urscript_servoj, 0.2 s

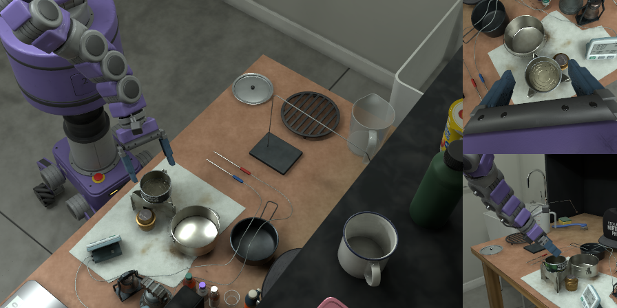R joints 6 12 28 34 21 -15 112, 571 -94 1020, 63 -13 -76, -20 -98 0, 94. Torso joints 197. Base. Camera 1352 -549 2306, -43 40 -81, 66 75 2
servoj([0.1012, 0.2021, 0.4957, 0.5974, 0.3698, -0.2535, 1.9553])
rq_move(0)
set_torso([0.197])
set_base([0.000, 0.000, 0.0000])

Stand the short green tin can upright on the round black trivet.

servoj([0.1010, 0.2032, 0.4938, 0.5970, 0.3698, -0.2524, 1.9583])
set_torso([0.198])
set_base([0.000, 0.000, -0.0001])
